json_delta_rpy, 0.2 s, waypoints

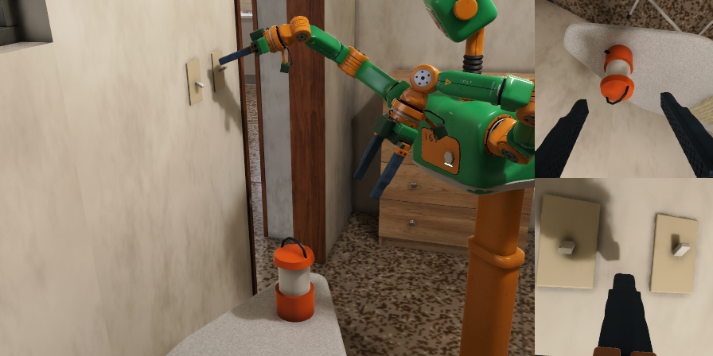R 495 -475 1343, 78 -53 -34, 56 83 0, 0. L 422 127 1177, 44 -15 -88, 20 98 -6, 80. Camera 1008 983 1608, -37 -85 -37, -91 41 -4

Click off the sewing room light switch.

{"right": {"position": {"x": -25.4, "y": -32.7, "z": 5.4}, "rotation": {"roll": -0.1, "pitch": 0.2, "yaw": -0.5}}, "left": {"position": {"x": 0.3, "y": -0.1, "z": -0.1}, "rotation": {"roll": 0.0, "pitch": -0.1, "yaw": 0.1}}}
